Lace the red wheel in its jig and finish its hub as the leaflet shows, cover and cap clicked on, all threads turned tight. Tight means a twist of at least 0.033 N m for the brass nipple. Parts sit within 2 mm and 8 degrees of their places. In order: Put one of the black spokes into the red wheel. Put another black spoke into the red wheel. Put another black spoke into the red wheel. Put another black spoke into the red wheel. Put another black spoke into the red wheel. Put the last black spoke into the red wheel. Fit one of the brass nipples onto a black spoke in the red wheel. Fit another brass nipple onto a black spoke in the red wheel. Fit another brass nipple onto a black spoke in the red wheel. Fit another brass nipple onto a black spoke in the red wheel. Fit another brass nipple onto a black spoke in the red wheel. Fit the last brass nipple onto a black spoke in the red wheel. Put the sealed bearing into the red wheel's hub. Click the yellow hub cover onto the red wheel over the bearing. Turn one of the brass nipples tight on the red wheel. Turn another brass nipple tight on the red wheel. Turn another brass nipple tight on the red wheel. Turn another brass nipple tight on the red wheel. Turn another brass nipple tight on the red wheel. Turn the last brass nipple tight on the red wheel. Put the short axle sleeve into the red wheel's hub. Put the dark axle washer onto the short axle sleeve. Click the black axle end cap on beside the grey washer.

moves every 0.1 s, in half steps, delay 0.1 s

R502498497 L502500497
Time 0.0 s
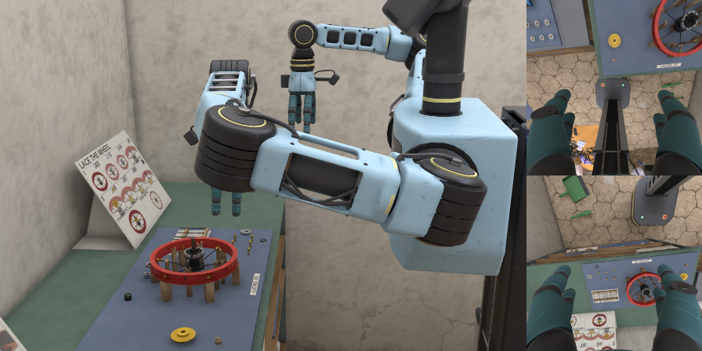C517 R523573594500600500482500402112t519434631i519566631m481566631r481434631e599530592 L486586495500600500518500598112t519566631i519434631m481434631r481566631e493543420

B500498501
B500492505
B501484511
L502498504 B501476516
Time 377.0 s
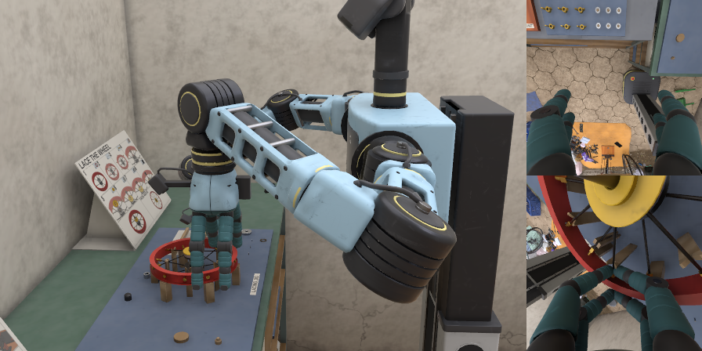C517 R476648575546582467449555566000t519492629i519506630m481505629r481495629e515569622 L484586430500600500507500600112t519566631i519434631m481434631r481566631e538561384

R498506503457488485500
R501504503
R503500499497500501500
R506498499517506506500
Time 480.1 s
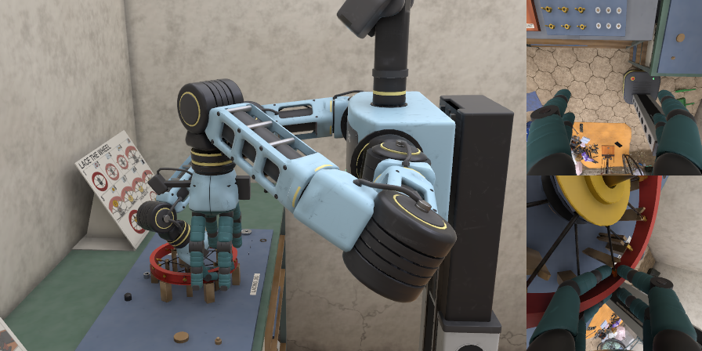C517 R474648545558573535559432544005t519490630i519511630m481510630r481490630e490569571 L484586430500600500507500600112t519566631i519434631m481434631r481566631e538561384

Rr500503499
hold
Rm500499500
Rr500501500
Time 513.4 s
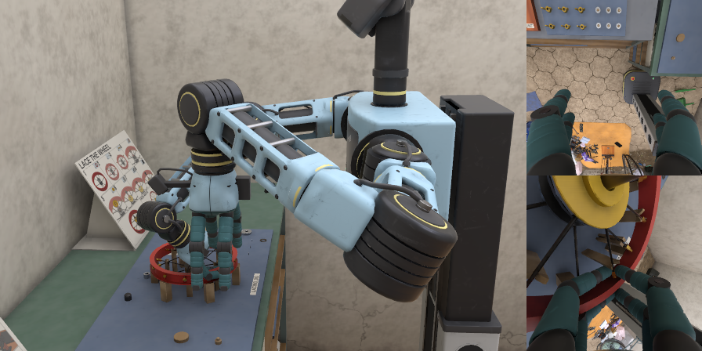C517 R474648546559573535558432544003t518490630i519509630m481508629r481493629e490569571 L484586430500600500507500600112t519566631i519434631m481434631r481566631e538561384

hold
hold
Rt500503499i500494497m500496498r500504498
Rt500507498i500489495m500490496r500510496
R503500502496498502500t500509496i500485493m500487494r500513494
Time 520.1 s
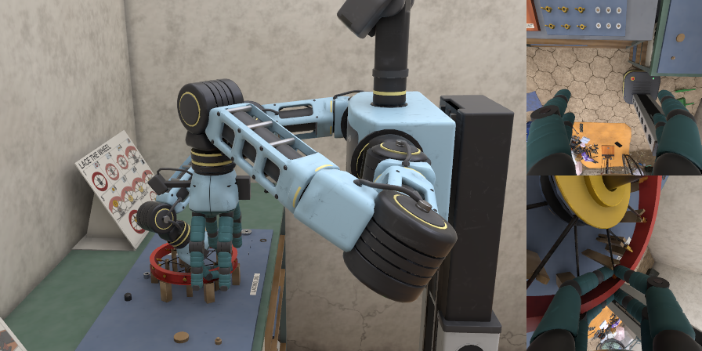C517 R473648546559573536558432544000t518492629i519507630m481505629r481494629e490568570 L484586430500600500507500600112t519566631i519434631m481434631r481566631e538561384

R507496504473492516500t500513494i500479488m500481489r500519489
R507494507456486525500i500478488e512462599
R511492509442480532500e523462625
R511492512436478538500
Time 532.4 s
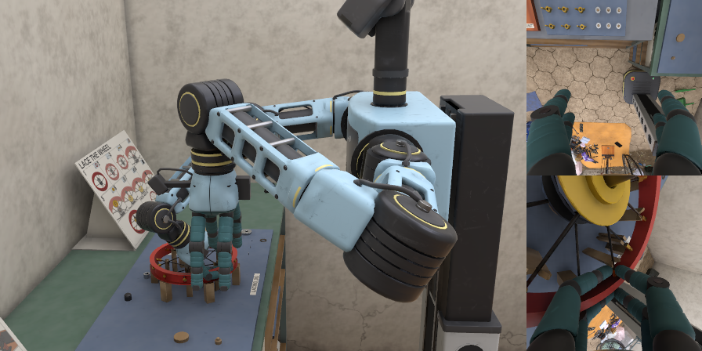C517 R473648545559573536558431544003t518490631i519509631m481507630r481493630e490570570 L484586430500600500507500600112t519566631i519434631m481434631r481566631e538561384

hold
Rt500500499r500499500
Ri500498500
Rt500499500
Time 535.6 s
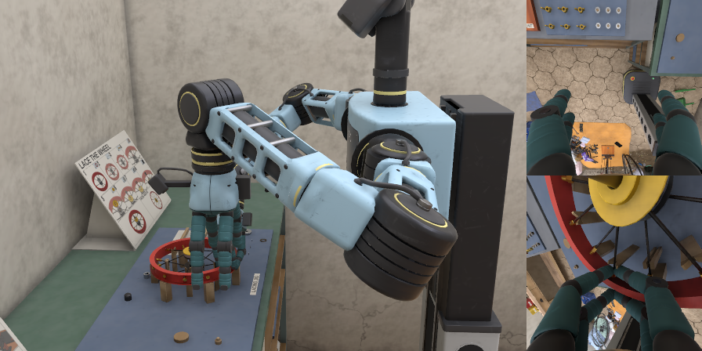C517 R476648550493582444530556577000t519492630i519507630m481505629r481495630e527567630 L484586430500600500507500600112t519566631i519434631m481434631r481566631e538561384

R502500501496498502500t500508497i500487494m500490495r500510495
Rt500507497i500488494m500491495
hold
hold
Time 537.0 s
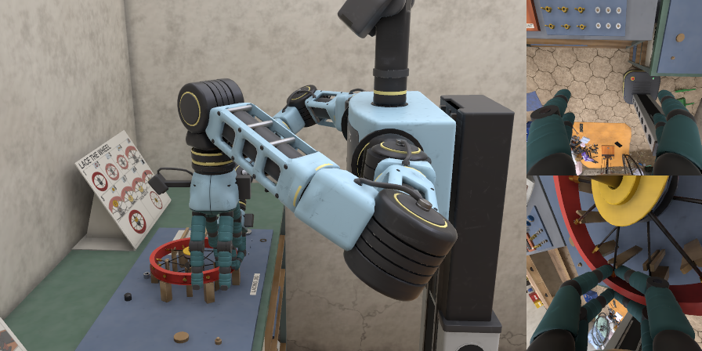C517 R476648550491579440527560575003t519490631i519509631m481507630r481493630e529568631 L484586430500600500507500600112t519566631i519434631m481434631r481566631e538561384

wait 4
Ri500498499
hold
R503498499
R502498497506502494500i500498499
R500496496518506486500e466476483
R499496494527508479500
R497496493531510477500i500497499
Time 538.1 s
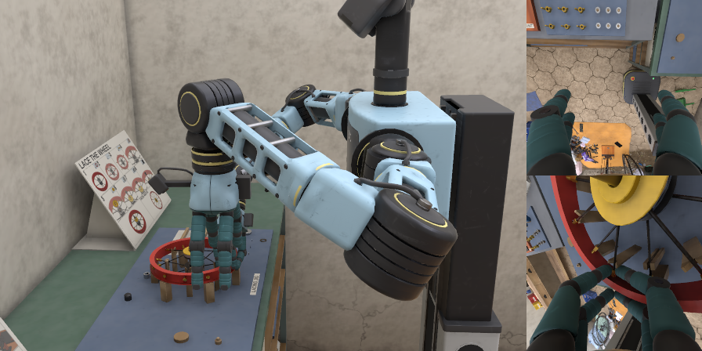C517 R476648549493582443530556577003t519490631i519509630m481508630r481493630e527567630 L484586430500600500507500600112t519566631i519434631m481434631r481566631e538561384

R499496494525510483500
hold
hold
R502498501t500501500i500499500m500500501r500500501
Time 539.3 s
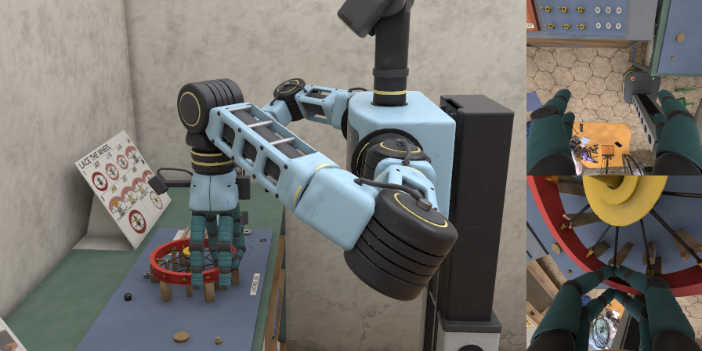C517 R476648549500590456540540582000t519493630i519508630m481505630r481495630e520563626 L484586430500600500507500600112t519566631i519434631m481434631r481566631e538561384

R504500505482492514500t500516492r500525484
R506502506473490521500i500473484
R506504506468488525500
R505504508467488527500
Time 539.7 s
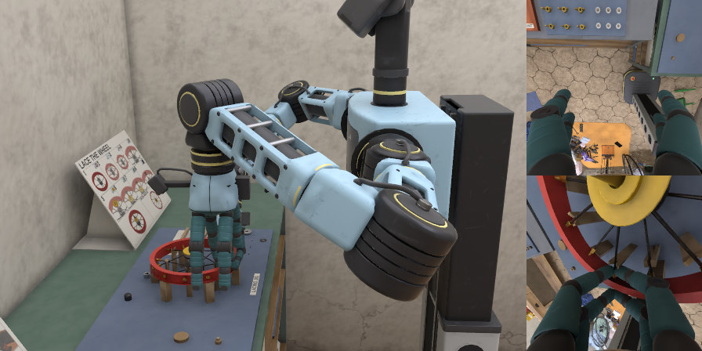C517 R476648549496585448534550580000t519493630i519508630m481505630r481495630e524565628 L484586430500600500507500600112t519566631i519434631m481434631r481566631e538561384

R504504505471490524500
R502502504476492520500
R502502504484494514500
hold
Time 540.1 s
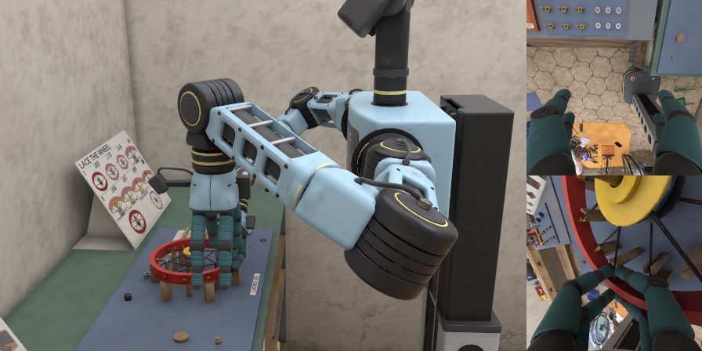C517 R477648550489574433521567571000t519493630i519507630m481505630r481495630e532570632 L484586430500600500507500600112t519566631i519434631m481434631r481566631e538561384

hold
hold
hold
Rt500512495i500483491m500483491r500517491
Rt500503499i500496498m500496498r500504498
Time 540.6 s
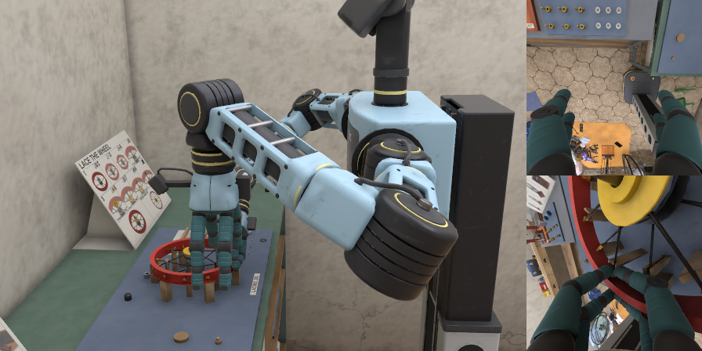C517 R477649550487571431518570569000t519492630i519507630m481505630r481495630e533571633 L484586430500600500507500600112t519566631i519434631m481434631r481566631e538561384

Rt500499500i500502500m500502500r500498500
Rt500499500
hold
hold
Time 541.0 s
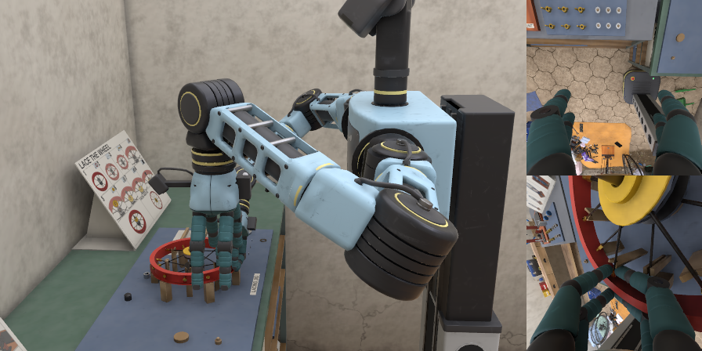C517 R477648550487571431517570569003t519490631i519509630m481508631r481493631e533571633 L484586430500600500507500600112t519566631i519434631m481434631r481566631e538560384

Rt500500499
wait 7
Rt499501500i500501500
Rt499500500i500502500m500501500r500499500
Rt500498500i500504500m500502500r500498500
hold
Ri500504500
Rt500498500i500505501
R502500501498500499500
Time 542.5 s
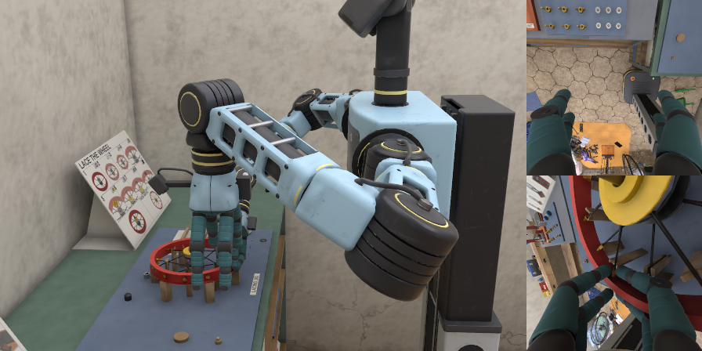C517 R477648550487571431517570569005t519488630i519509629m481510630r481491631e533571633 L484586430500600500507500600112t519566631i519434631m481434631r481566631e538560384

hold
hold
R501498503t500497501i500507502m500501500r500499500
R501486510
R504466517
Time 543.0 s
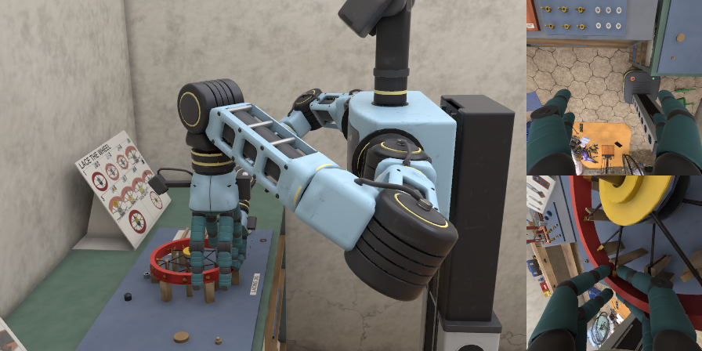C517 R477648550488571431518570569010t519486630i519512630m481510630r481490631e534571633 L484586430500600500507500600112t519566631i519434631m481434631r481566631e538561384

R504432517t499500500i500506501m500501500
R505402510t500502500i500499500
R504378505t500501500i500497499m500502500r500497500
R503372502m500503500r500496500
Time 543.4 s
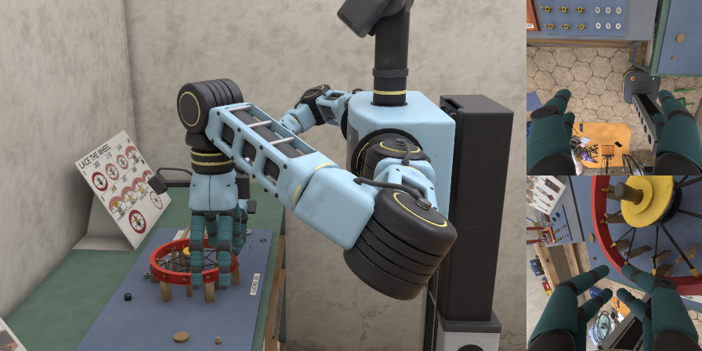C517 R477636552487571431518570569014t519486631i519516631m481511630r481490631e538569635 L484586430500600500507500600112t519566631i519434631m481434631r481566631e538561384

R503388499t500499500i500499500
R503416499
R503450499
hold
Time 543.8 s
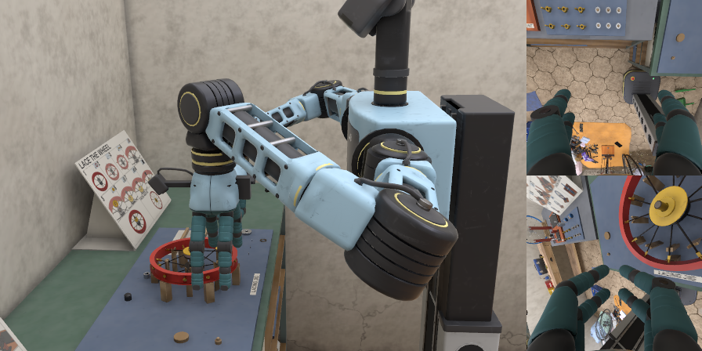C517 R477618553487571431518570569013t519486631i519514631m481514631r481486631e544565636 L484586430500600500507500600112t519566631i519434631m481434631r481566631e538561384

hold
Rm500501500
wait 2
B500500498
B500499490
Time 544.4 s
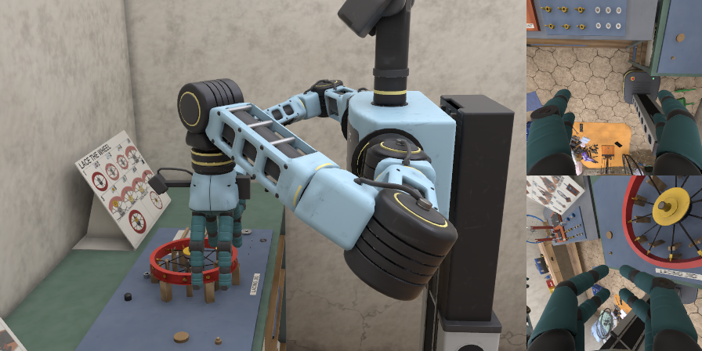C517 R477616553488571431518570569013t519486631i519515631m481514631r481486631e544564636 L484586430500600500507500600112t519566631i519434631m481434631r481566631e538561384

B500497479
B499496469
B499495459
B499493449
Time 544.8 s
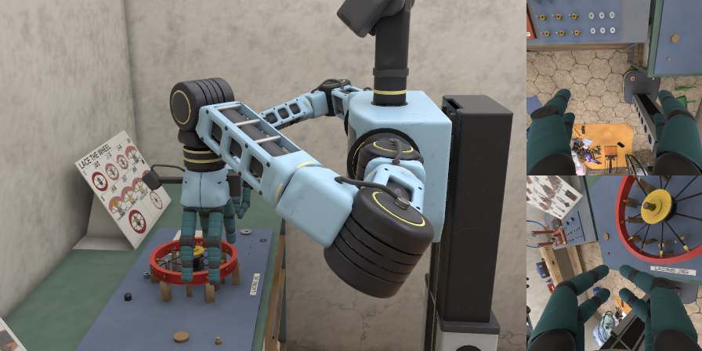C517 R480617559484571431522570568013t519486631i519515631m481515631r481486631e551564639 L480586436500600500512500599112t519566631i519434631m481434631r481566631e531561387

B499492441
B498492434
B498491428
R503498499 B498490424
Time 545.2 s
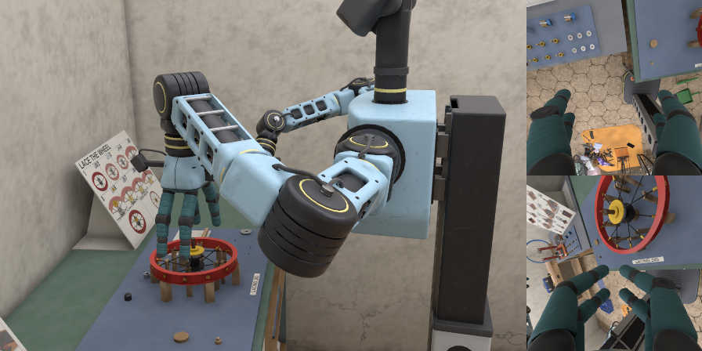C517 R490617577472571435533570563013t519486631i519515631m481515631r481486631e575564644 L470586456500600500529500596112t519566631i519434631m481434631r481566631e512561399

B498490422
B498490421
B498490421
B498490423
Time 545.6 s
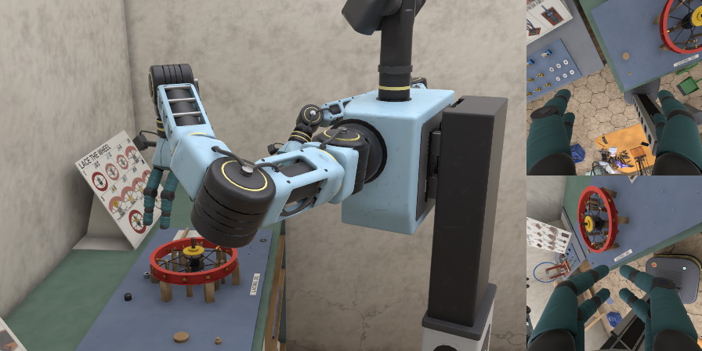C517 R510616599458571443547571553013t519486631i519515631m481515631r481486631e608564643 L462586486500600500551500586112t519566631i519434631m481434631r481566631e489561421

B498491427
B498491432
B499492438
B499493445
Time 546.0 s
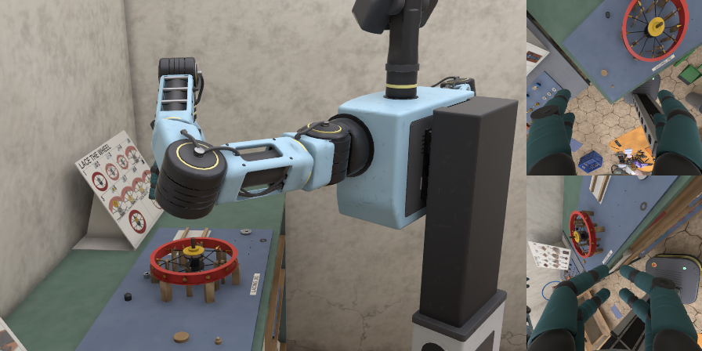C517 R533616614446571454557571542013t519486631i519515631m481515631r481486631e638564636 L461586515500600500569500573112t519566631i519434631m481434631r481566631e473561445

B499494454
B499495464
B499497475
B500498485
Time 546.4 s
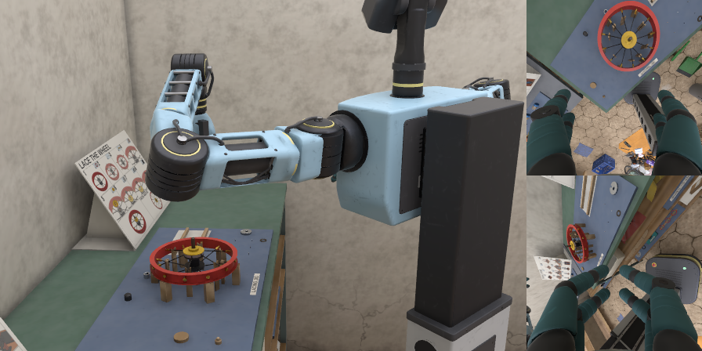C517 R550616622440571463563571532013t519486631i519515631m481515631r481486631e658564627 L464586535500600500579500562112t519566631i519434631m481434631r481566631e465561465

hold
hold
hold
hold
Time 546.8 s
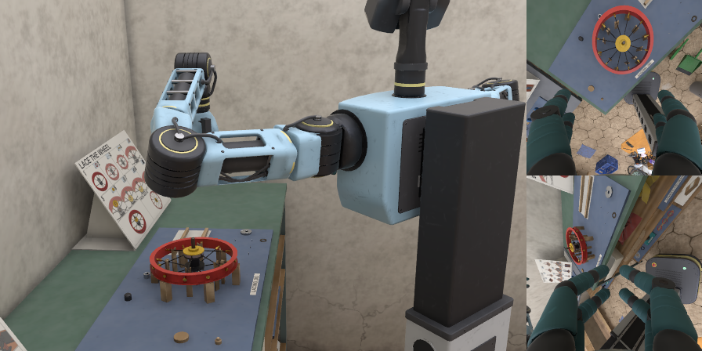C517 R552616623439571464564571531013t519486631i519515631m481515631r481486631e659564627 L464586537500600500580500560112t519566631i519434631m481434631r481566631e464561466

hold
hold
hold
hold
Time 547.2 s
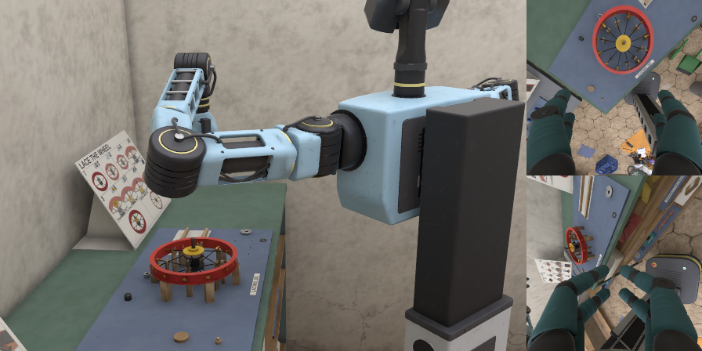C517 R552616623439571464564570531013t519486631i519515631m481515631r481486631e659564627 L464586537500600500580500560112t519566631i519434631m481434631r481566631e464561466

hold
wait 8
R522486507506494494500 L493526507498514496500t500490500i500510500m500510500r500490500
R545470514512486489500 L482556514495530490500t500488500i500512500m500512500r500488500
R574450525520480479500 L470592522491548485500t500489500i500511500m500511500r500488500
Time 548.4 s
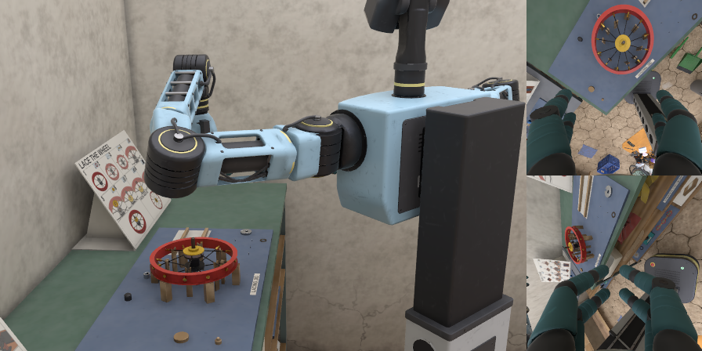C517 R554615623441572464564569534013t519486631i519515631m481515631r481486631e659564626 L463588538501600499582500557106t519561632i519438632m481438632r481562632e464561466

R593438532525476471500 L463618522488558481500t500489500i500511500m500511500r500489500
R604430537529476464500 L462636516488564481500t500489500i500511500m500511500r500489500
R611426538533480459500 L462644507487566483500t500489500i500511500m500511500r500489500
R613426537536486454500 L465646495486566484500t500489500i500511500m500511500r500489500
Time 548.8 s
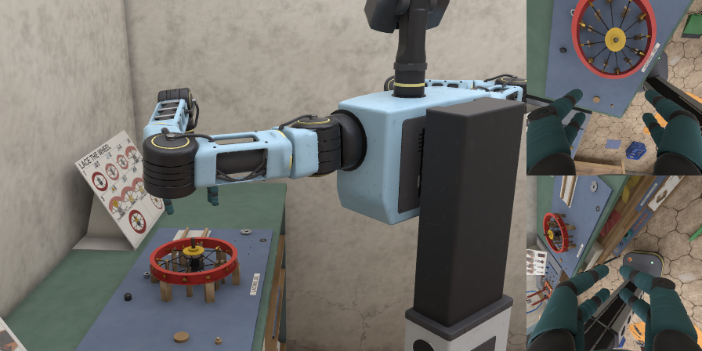C517 R569605629458586470568552551013t519486631i519515631m481515631r481486631e665563622 L457609541511599489596492527079t519547631i519452632m481452632r481548631e462563471

R614424536537492452500 L468642487485564486500t500489500i500511500m500511500r500489500
R610428535537498452500 L476628482490552489500t500489500i500511500m500511500r500489500
R602432533534504453500 L484606483493538493500t500488500i500511500m500511500r500489500
R583446526527506460500 L492578486497522498500t500488500i500512500m500512500r500488500
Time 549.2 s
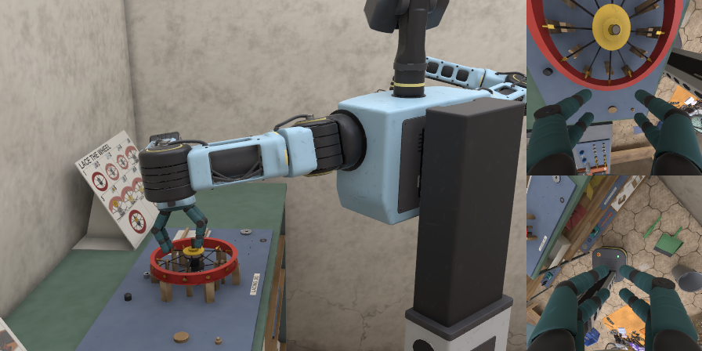C517 R591592637486599491577516562013t519486631i519515631m481515631r481486631e668561619 L451634539514596476598484492050t519532631i519465632m481465632r481534632e459569478

R561460519521506470500 L498554492t500487500i500512500m500512500r500488500
R536476510512504481500 L501538494t500487499i500513499m500513499r500487499
R518488504 L503530495t500494499i500513499m500513499r500487499
L502520497t500495500i500506500m500506500r500494500
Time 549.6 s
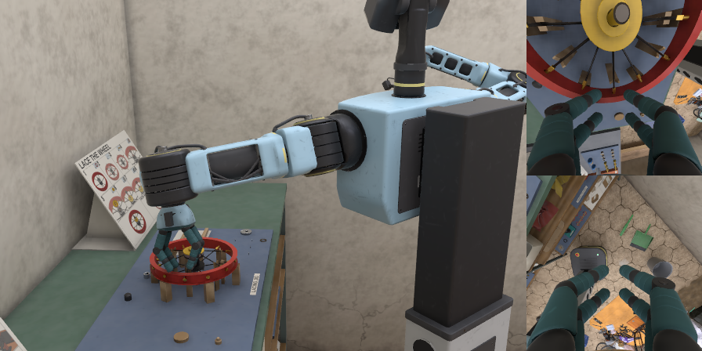C517 R599587639499600500580501561013t519486631i519515631m481515631r481486631e668560619 L451642538513596475598483487024t519518631i519477631m481477631r481522631e459571479

Li500505500m500505500r500495500
Lt500498499i500502499m500502499r500498499
Lt500498499i500504499m500504499r500496499
hold
Lt500498500
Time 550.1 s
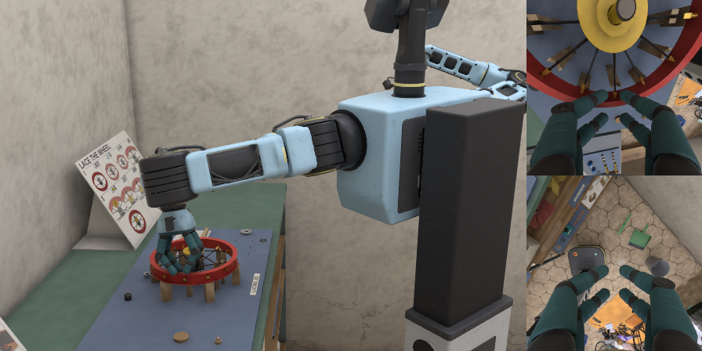C517 R599586639500600500580500561013t519486631i519515631m481515631r481486631e667560619 L451644538513596475598484487012t519514630i519485630m481485630r481514630e459572479

hold
Li500501500m500501500
Lt500502501i500499501m500499501r500502501
Lt500502501i500499501m500499501r500501501
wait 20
L504502498
L507504497500498504500
L508508495501496510500
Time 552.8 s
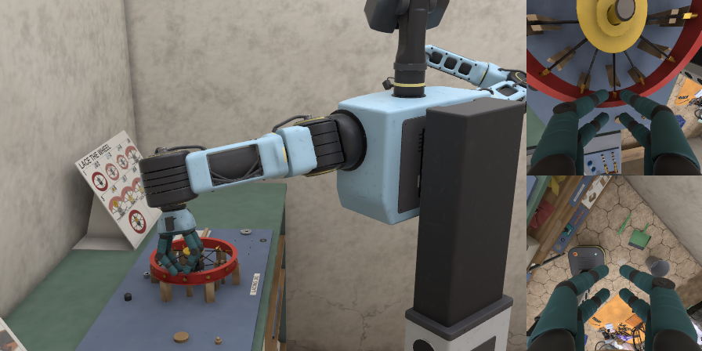C517 R599586639500600500580500561013t519486631i519515631m481515631r481486631e667560619 L451644538512596475598484487013t519515631i519485631m481485631r481515631e459572479

L508512495502494515500t500499500i500501500m500501500r500499500
L506512494503494518500t500496499i500506498m500506498r500494498
L506512494502494520500t500499500i500501500m500501500r500499500
L506508494502494515500t500497498i500505498m500505498r500495498
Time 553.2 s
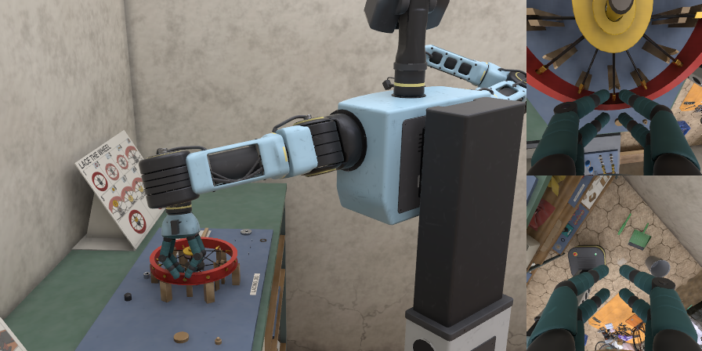C517 R599586639500600500580500561013t519486631i519515631m481515631r481486631e667560619 L452646537503597476599494491008t519512631i519488630m481488630r481512630e460572477

L505504496500496512500t500500501i500499501m500499501r500501501
L503502495
L501502494t500501501
hold
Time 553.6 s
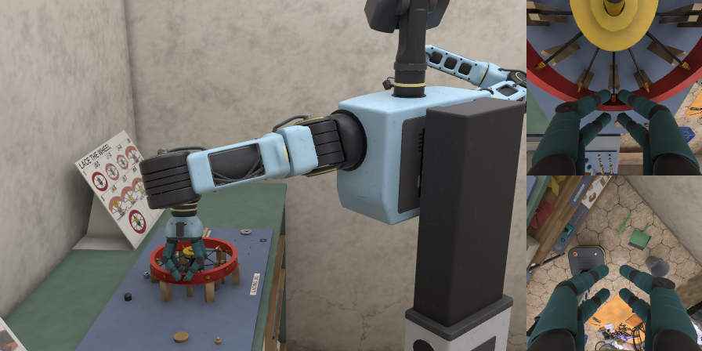C517 R599586639500600500580500561013t519486631i519515631m481515631r481486631e667560619 L453647537499597476600499492009t519512631i519488631m481488631r481512631e460572477

hold
hold
Lt500497499i500504499m500504499r500496499
Lt500496499i500506498m500506498r500494498
Lt500498499i500503499m500503499r500497499
